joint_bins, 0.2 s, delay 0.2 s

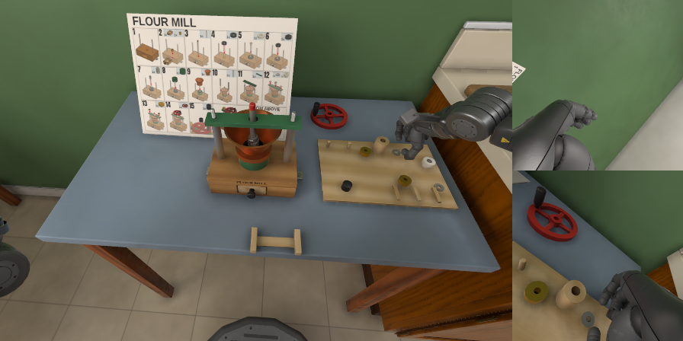R joints 99 60 -104 92 -116 48 -135, 591 -343 827, 0 0 -100, 100 -1 0, 19, tips 16 23 107, 17 71 107, 6 43 74, -10 40 66, -21 39 59. L joints -36 50 26 133 -103 -58 -41, 309 440 1122, 0 0 100, -97 -26 0, 96, tips 15 11 123, 21 -104 125, 4 -105 125, -12 -105 122, -28 -103 103. Torso joints 213. Base. Head 4 45. Camera 132 5 1292, 62 4 -79, 6 -100 -1

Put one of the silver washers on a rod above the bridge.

127 128 127 127 126 126 129 49 128 128 128 128 128 128 128 128 128 128 128 128 128 128 128 128 128 128 128 128 128 128 255 128 128 128 128 128 128 128 128 128 128 128 128 128 128 128 128 128 128 128 128 128
